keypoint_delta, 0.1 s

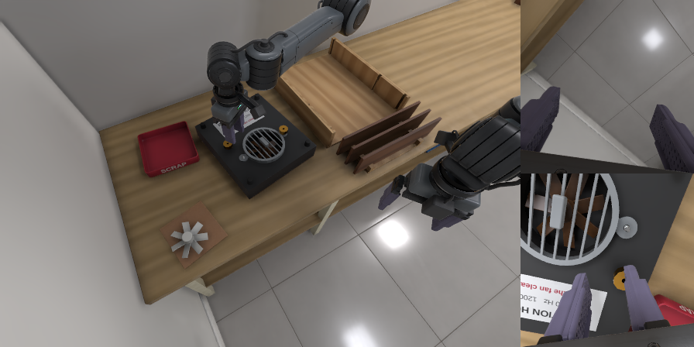R -77 519 448, 0 100 0, -47 0 -88, 36. L 299 466 190, 0 100 0, 90 0 -43, 94. Base. Camera 628, -1 85 52, 100 1 0

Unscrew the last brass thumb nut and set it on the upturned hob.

R528498508519500483479500520 B500500500
